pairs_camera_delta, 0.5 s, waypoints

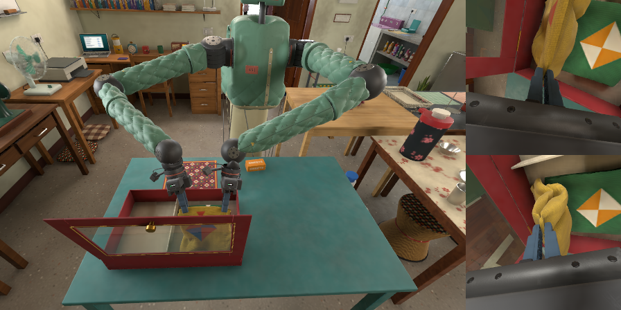R -168 189 775, 23 96 18, 1 -18 98, 6. L -30 189 782, -16 97 17, -10 -18 98, 5. Base. Camera 813, 3 -78 -63

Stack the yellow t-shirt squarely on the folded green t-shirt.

R: position x=-7 y=+3 z=+115 rotation rx=+0.0 ry=-0.3 rz=-0.3 grip=-1 | L: position x=-7 y=+4 z=+116 rotation rx=-0.1 ry=-0.1 rz=+0.0 grip=-5 | base forward=+0 left=+0 turn_left=+0.0
